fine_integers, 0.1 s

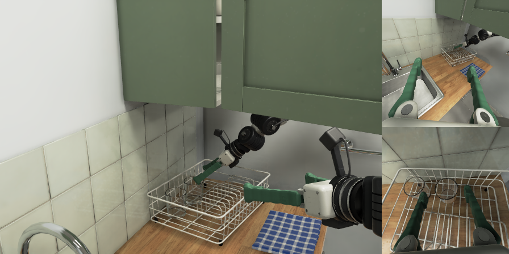R 864 -222 151, 75 6 -66, 9 -100 1, 100. L 447 375 435, 72 -62 -30, -66 -75 -5, 124. Camera 329 1016 742, 41 -87 -28, -91 -42 -2
86389,-22188,15096,-28278,-1291,-12869,10040,44729,37536,43546,21010,-8436,15734,12400

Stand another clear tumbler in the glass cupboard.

86962,-22226,14296,-28276,-1289,-12877,10040,44718,37535,43545,21009,-8437,15734,12400
